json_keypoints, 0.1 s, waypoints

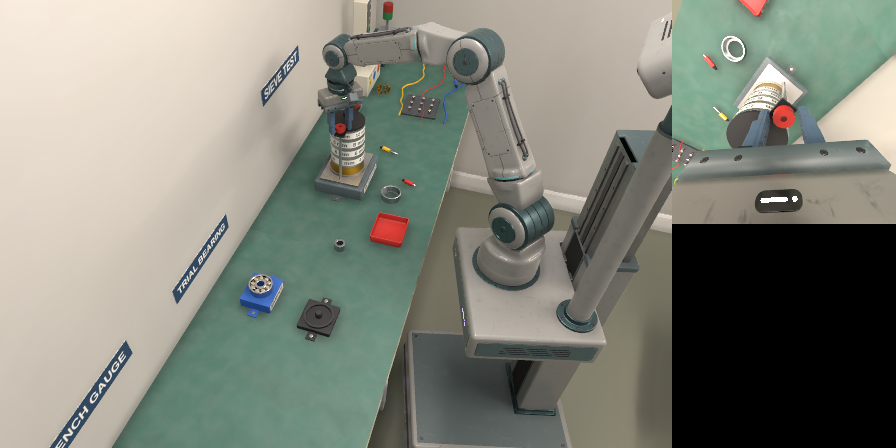R 491 -331 1037, 0 -1 -100, 87 49 0, 39. Base. Camera 430 909 1927, 4 -70 -71, -100 -5 -1
{"arm": {"points": [490.5, -330.4, 1156.9, 465.2, -345.5, 1036.8, 517.0, -316.7, 1036.9]}, "base": [0.0, 0.0, 0.000]}

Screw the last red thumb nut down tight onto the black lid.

{"arm": {"points": [489.3, -329.7, 1156.0, 470.1, -352.1, 1036.0, 510.2, -308.5, 1036.0]}, "base": [0.2, 0.0, 0.000]}
